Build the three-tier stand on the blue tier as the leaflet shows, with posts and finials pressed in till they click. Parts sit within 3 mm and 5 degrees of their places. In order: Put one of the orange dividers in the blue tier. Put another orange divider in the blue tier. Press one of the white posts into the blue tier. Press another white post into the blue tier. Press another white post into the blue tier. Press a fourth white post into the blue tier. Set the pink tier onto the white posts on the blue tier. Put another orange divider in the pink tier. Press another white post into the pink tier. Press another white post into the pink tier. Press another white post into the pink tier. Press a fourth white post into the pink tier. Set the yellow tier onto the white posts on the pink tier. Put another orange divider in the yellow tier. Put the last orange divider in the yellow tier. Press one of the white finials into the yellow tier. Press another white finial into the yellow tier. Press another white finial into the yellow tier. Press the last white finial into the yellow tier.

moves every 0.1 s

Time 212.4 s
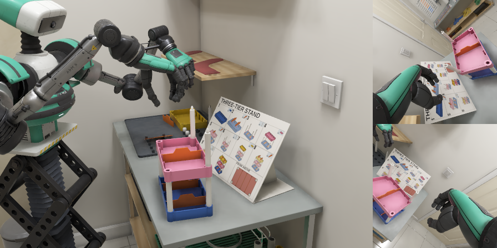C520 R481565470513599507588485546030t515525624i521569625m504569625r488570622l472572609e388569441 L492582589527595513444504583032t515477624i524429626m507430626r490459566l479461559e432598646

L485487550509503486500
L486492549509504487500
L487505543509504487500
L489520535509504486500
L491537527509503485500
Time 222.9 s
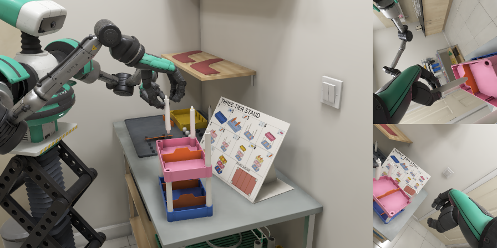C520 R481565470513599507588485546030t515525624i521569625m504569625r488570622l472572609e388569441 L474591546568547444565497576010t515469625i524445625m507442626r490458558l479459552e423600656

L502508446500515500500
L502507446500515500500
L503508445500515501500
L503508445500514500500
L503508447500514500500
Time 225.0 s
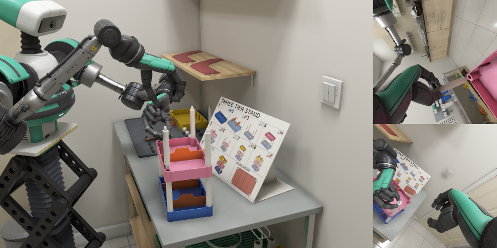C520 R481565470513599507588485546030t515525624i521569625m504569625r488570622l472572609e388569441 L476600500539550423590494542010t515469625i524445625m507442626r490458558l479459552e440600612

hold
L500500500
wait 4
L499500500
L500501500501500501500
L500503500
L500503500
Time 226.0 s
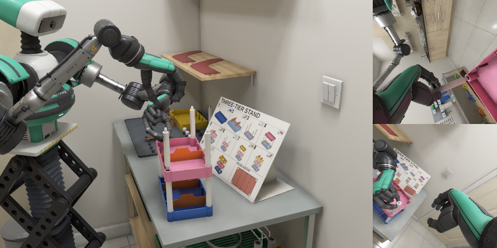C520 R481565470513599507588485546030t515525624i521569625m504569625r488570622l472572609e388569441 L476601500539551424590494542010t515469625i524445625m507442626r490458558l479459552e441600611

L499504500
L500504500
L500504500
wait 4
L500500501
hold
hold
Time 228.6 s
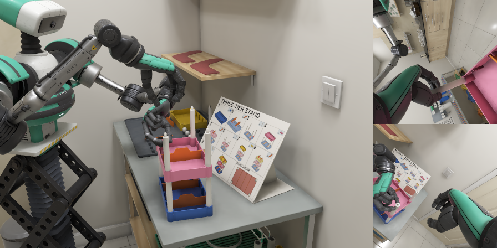C520 R481565470513599507588485546030t515525624i521569625m504569625r488570622l472572609e388569441 L476605500539551424590494542014t515471625i524443625m507440626r490458558l479459552e439602612

Lt500507499i500489500m500491499r500500502l500501502
Lt500505499i500489500m500491499l500501504
Lt500502499m500494499r500501506l500501503
hold
Lt500499500r500501505l500500502
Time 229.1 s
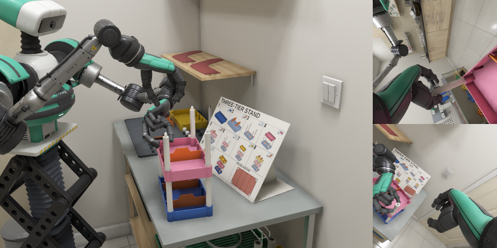C520 R481565470513599507588485546030t515525624i521569625m504569625r488570622l472572609e388569441 L476605500539551424590494542030t515476624i524432625m507431625r490459563l478460556e439602612

Lr500500502
L500499500501499501500r500500502
L501499499504498503500l500500502
L501498499507496505500
L501497498511494508500
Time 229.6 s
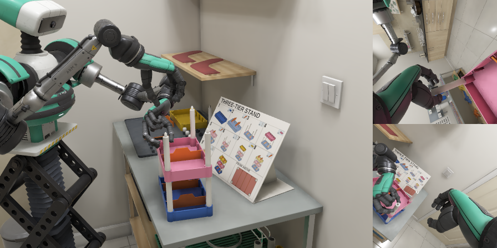C520 R481565470513599507588485546030t515525624i521569625m504569625r488570622l472572609e388569441 L476605500539557427589495545029t515476624i524431625m507431625r490459566l478460558e440600611

L501497498513493510500l501500501
L501496497514493511500
L501497497514493510500
L501497497514493510500
L502497498514493510500
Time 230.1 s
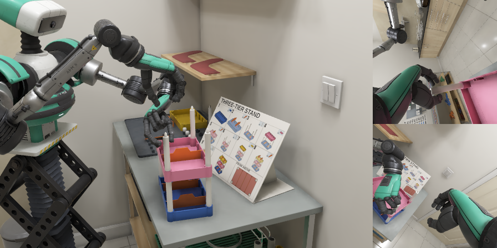C520 R481565470513599507588485546030t515525624i521569625m504569625r488570622l472572609e388569441 L477604499536576446584499554029t515476624i524431625m507431625r490459566l479460559e444591603

L502497497513493511500
L502497497513493511500
L501497497514493510500
L501497497513494509500
L501498498510495507500
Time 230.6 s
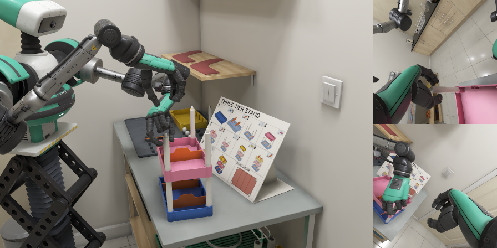C520 R481565470513599507588485546030t515525624i521569625m504569625r488570622l472572609e388569441 L478604499525592470577500564029t515476624i524431625m507431625r490459566l479460559e446581593

L501499499506496505500
hold
hold
hold
hold
hold
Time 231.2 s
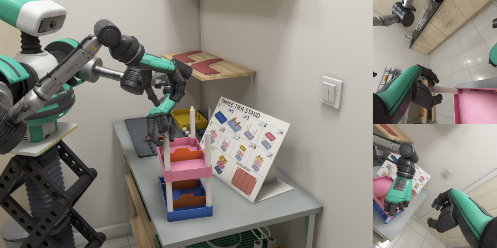C520 R481565470513599507588485546030t515525624i521569625m504569625r488570622l472572609e388569441 L478603498520595478574500568029t515476624i524431625m507431625r490459566l479460559e445578590

L501499500501500499500
L501498501
L501498501501500499500
L501498501
L501499500
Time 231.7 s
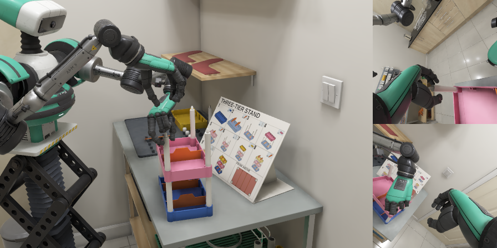C520 R481565470513599507588485546030t515525624i521569625m504569625r488570622l472572609e388569441 L479603499521595479574498568029t515476624i524431625m507431625r490459566l479460559e445577589

hold
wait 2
Lt500496500i500505500m499504500
hold
Lt500496500i500505500m500504500
Lt500496500i500505500m500504500
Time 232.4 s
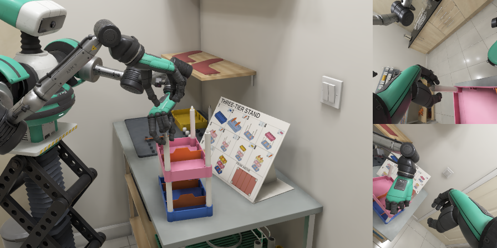C520 R481565470513599507588485546030t515525624i521569625m504569625r488570622l472572609e388569441 L479603499521595479574498568021t515471624i524437625m506435625r490459566l479460559e445577589

Li500505500m500504500
Lt500497500i500505500m500504500
Lt500497500i500505500m500505500
Lt500496500i500505500
Lt500501500i500501500m500502500
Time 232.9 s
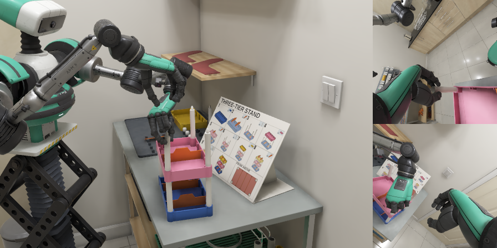C520 R481565470513599507588485546030t515525624i521569625m504569625r488570622l472572609e388569441 L479603499521595479574498568012t515469625i524442626m506441625r490459566l479460559e445577589

Lt500495499i499502499m500501499
Lt501490497i498504498m500503498r500500497l500500498
Lt501486496i498506498m500505498
Lm500505498r500500497l501500497
Li499507498m500506498r500500497
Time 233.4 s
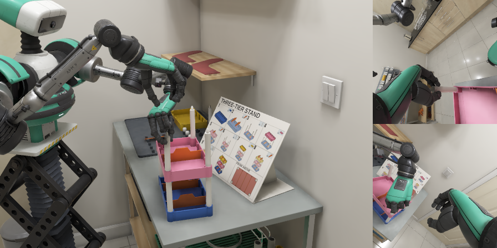C520 R481565470513599507588485546030t515525624i521569625m504569625r488570622l472572609e388569441 L479603499521595479574498568011t515467624i523443626m506441625r490459563l479460557e445577589

Lr500500497l501500498
Lr500500497l500500498
Lr500500497l500500498
Lt501482494i498509497m499508496l500500498
L500501500t502481493i498509496m499509495r500499497l500499498
L500503500t502480493i498510496m499510495l500499498
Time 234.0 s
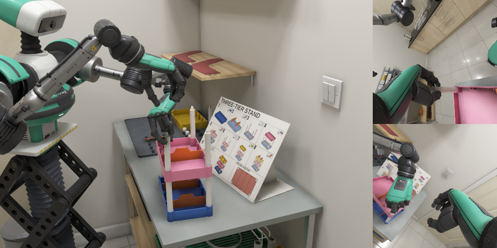C520 R481565470513599507588485546030t515525624i521569625m504569625r488570622l472572609e388569441 L479603499521595479574498568009t515467624i524444625m506441625r491459558l479460553e445577589

L500505501m499510496
L500508501r499499499l500499499
L501510500
L501511500
L501512500501500500500r500499499
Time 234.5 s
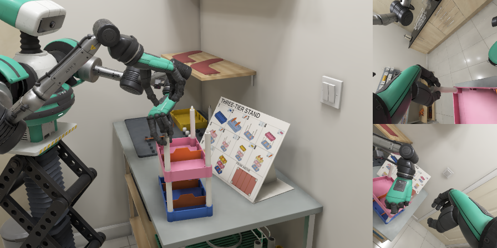C520 R480565470514599507588485546030t515525624i521569625m504569625r488570622l472572609e388569441 L478604499522595478574499568008t514466624i524445625m505441625r490458557l478458552e445578590

L502512501
L503512501
L503508501
L503502500
L503498500
L503495501
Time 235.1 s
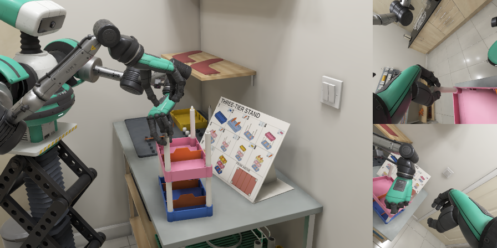C520 R481565470513599507588485546030t515525624i521569625m504569625r488570622l472572609e388569441 L478604499522595479574498568008t514466624i524445625m505441625r490458556l478458551e445578589

L501493501
L500493501
L499495500
hold
hold
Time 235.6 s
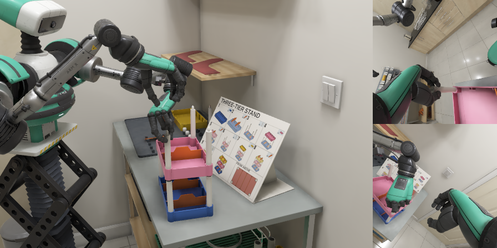C520 R481565470513599507588485546030t515525624i521569625m504569625r488570622l472572609e388569441 L479602499522595479574498568009t515467624i524445625m505441625r490458556l478458551e445577589

hold
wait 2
L499502500t501490497i499505498m500505498
L499504500t500499500i500501500m500501500
Lt500501500i500499500m500499500
L500501501t500501500i500498500m500498500
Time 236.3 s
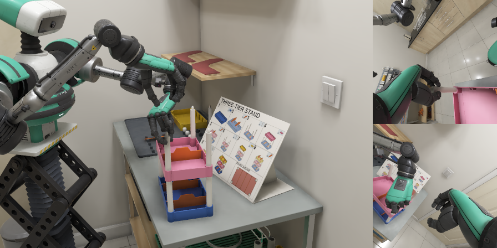C520 R481565470513599507588485546030t515525624i521569625m504569625r488570622l472572609e388569441 L479603499522595479574498568011t515468624i524444625m505440626r490458556l478458551e445577589

Lt500502500i500498500
Lt500503500i500497500m500498500
Lt500508500i500488500m500492499r500500503l500501502
L500498501i500486499m501490499r500501504l501503503
L499496501i499491500m501492499r500503504l500502505e502495503
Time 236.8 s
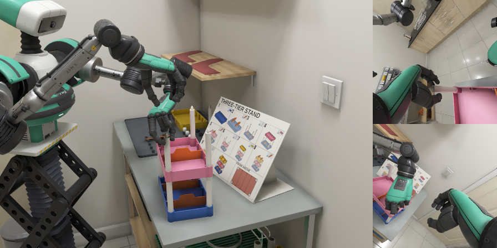C520 R481565470513599507588485546030t515525624i521569625m504569625r488570622l472572609e388569441 L479603499522595479574498568024t515473624i524435625m505434625r490458558l478459552e445577589

L498490502m501498500r500502505
L497482504t501500500i499499500m501500500r500501505l500500505
L496475510500499499500i500502500m500502500l501500502
L496471516499498498500t500499500r500500502l501500502
L498472526498496496500r500500502
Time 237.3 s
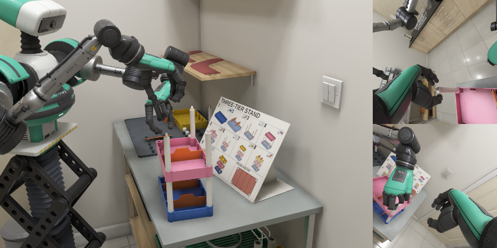C520 R481565470513599507588485546030t515525624i521569625m504569625r488570622l472572609e388569440 L477593502523595479573497569031t515476624i524430625m506430625r490460565l479461559e447574594

L501475536497493494500l500500501
L503480544497491493500
L504481548496490492500
L504485550496490491500
L505489550496490491500
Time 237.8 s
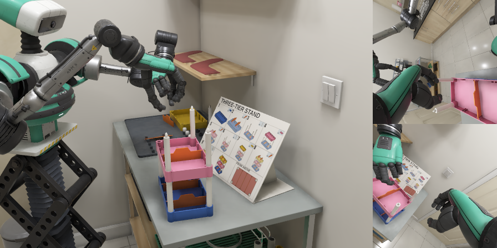C520 R481565470513599507588485546030t515525624i521569625m504569625r488570622l472572609e388569441 L478582524539589478561493579030t515475624i524431625m506430625r490460566l478461560e449578618

L505496551496490491500e490508555
L505502552496489490500
L505506552496489490500
L505507549497490491500
L504506540497492493500
